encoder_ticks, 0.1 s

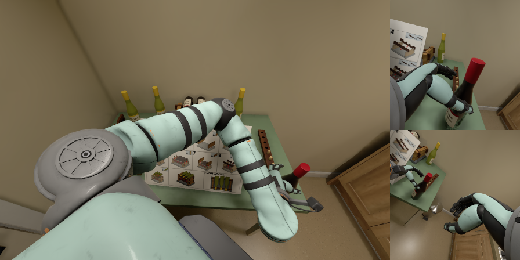R joints 49 104 -29 141 110 -70 59, 344 -258 352, 0 0 -100, 92 38 0, 26, tips 12 20 105, 20 59 105, 6 59 105. L joints 82 15 -103 110 144 140 -36, 424 -35 171, 72 -46 -53, -54 -84 -1, 76, tips 13 5 104, 20 -84 105, 5 -84 105. Torso joints 368. Base. Head 42 46. Camera 65 52 639, 50 46 -73, 67 -75 -2
2605,3234,1719,3647,3298,1257,2716,26,12,20,105,20,59,105,6,59,105,2979,2216,878,3300,3687,3640,1640,76,13,5,104,20,-84,105,5,-84,105,368,0,0,2048,2522,2569

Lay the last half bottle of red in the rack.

2605,3234,1719,3647,3298,1257,2715,26,13,20,105,20,59,105,5,59,105,2976,2215,878,3297,3686,3636,1640,76,13,5,104,20,-84,105,5,-84,105,368,0,0,2048,2522,2569
